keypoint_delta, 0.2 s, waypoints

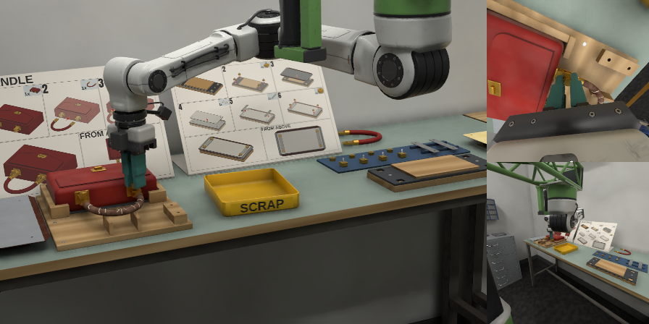R -248 502 1586, 0 100 0, 80 0 -60, 14. Base. Camera 563, -1 28 96, 100 4 0

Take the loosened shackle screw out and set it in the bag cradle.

R500501500507499482492499518 B500500500
